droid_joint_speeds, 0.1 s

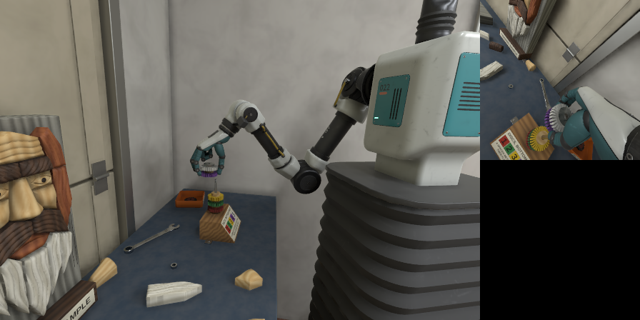R joints 18 13 123 14 -102 5, 467 -267 1062, 0 0 -100, 100 5 0, 48, tips 15 15 124, 24 78 125, 6 79 125, -10 42 56, -22 42 51. Torso joints 449. Base. Camera 494 480 1275, -17 -96 -23, -99 16 4

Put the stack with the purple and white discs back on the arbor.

[-0.27, 0.34, 0.19, 0.28, 0.15, 0.24, 0.65, 0.000, 0.000, 0.000, 0.000, 0.000, 0.000, 0.000, 0.000, 0.000, 0.000, 0.000, 0.000, 0.000, 0.000, 0.000, 0.000, 0.000, 0.000, 0.00]
